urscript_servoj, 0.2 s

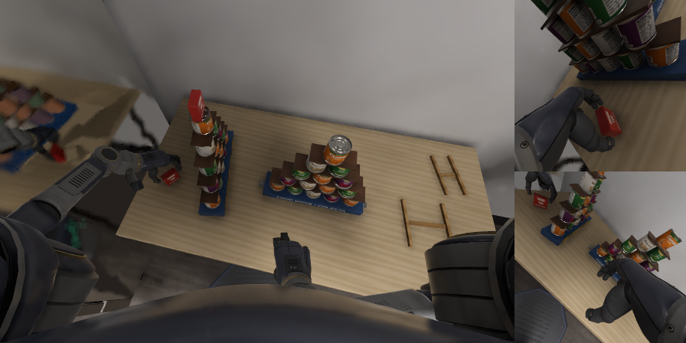R joints -81 -27 -18 127 -46 -102 88, 151 -57 202, 0 0 -100, 100 0 0, 68, tips 15 5 125, 24 88 125, 6 88 126, -10 40 66, -21 39 59. L joints 71 52 -106 58 105 -40 -76, 470 327 57, 0 0 -100, -67 74 0, 69, tips 15 -5 124, 23 -89 125, 6 -88 125, -10 -40 66, -21 -39 59. Torso joints 691. Base. Head 0 63. Camera 95 1 812, 45 0 -89, 0 -100 0
servoj([-1.4206, -0.4755, -0.3093, 2.2182, -0.7998, -1.7779, 1.5357]) # right
rq_move(74) # right
set_thumb([0.015, 0.005, 0.125]) # right
set_index([0.024, 0.088, 0.125]) # right
set_middle([0.006, 0.088, 0.126]) # right
set_ring([-0.010, 0.040, 0.066]) # right
set_little([-0.021, 0.039, 0.059]) # right
servoj([1.2327, 0.9050, -1.8538, 1.0090, 1.8313, -0.7005, -1.3349]) # left
rq_move(73) # left
set_thumb([0.015, -0.005, 0.124]) # left
set_index([0.023, -0.089, 0.125]) # left
set_middle([0.006, -0.088, 0.125]) # left
set_ring([-0.010, -0.040, 0.066]) # left
set_little([-0.021, -0.039, 0.059]) # left
set_torso([0.691])
set_base([0.000, 0.000, 0.0000])
set_head([-0.0016, 1.1002])

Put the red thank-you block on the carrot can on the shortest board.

set_thumb([0.016, 0.005, 0.125]) # right
set_index([0.024, 0.089, 0.125]) # right
set_middle([0.006, 0.089, 0.126]) # right
set_little([-0.021, 0.040, 0.059]) # right
servoj([1.2194, 0.8806, -1.8389, 0.9720, 1.8352, -0.6997, -1.3687]) # left
rq_move(74) # left
set_index([0.023, -0.088, 0.125]) # left
set_base([0.000, 0.000, 0.0001])
